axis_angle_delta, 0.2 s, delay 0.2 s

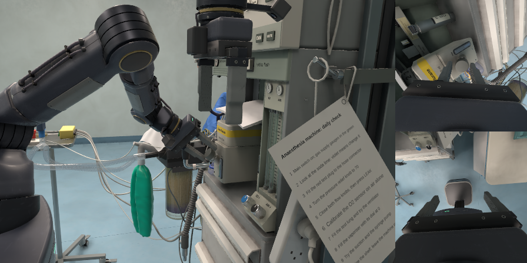R 439 -77 300, 0 0 -100, 0 -100 0, 110. L 565 330 113, 80 0 -60, -53 45 -72, 42. Camera 283 -490 360, 29 93 -21, 96 -29 2

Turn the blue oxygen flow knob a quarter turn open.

right position: 0.0 0.0 0.0; rotation: 0.01 -0.94 0.35 0.1
left position: -2.4 -1.5 1.6; rotation: -0.78 0.02 0.63 5.6; gripper: 3.8
